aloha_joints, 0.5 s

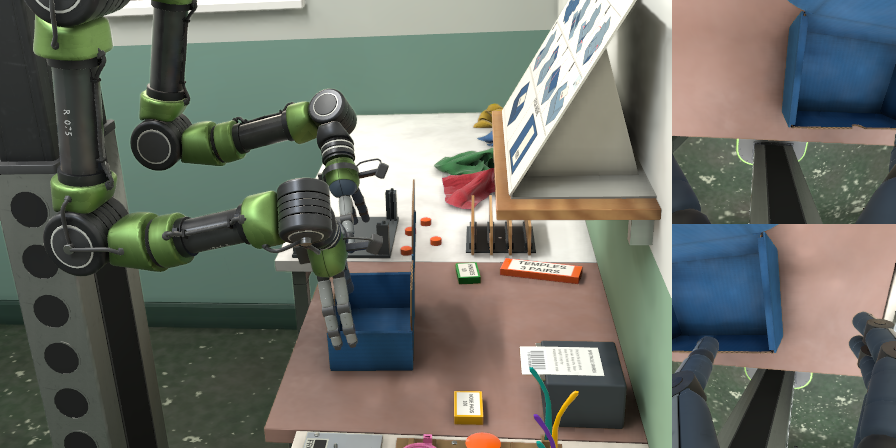R joints 6 -15 119 50 -101 87, 389 -150 125, 16 15 -98, 9 -99 -13, 122, tips 0 -71 146, 12 69 148, -12 69 148. L joints -2 -20 124 47 -87 98, 373 111 131, 19 -13 -97, 6 -99 15, 126, tips 0 103 127, 12 -102 129, -12 -102 129. Torso joints 714. Base. Camera 599 -1331 776, -17 91 -39, 99 15 -7
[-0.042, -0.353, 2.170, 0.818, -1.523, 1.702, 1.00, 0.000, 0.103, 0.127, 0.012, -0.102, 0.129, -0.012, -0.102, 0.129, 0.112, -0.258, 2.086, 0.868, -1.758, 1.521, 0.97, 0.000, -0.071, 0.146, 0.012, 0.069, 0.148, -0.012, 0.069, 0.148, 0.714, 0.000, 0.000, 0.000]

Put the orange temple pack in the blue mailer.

[0.281, -0.220, 2.153, 0.934, -1.554, 1.838, 1.00, 0.000, 0.103, 0.126, 0.012, -0.102, 0.129, -0.012, -0.102, 0.129, 0.288, 0.000, 1.752, 0.801, -1.864, 1.397, 0.81, 0.000, -0.060, 0.145, 0.012, 0.059, 0.147, -0.012, 0.060, 0.146, 0.714, 0.000, 0.000, 0.000]
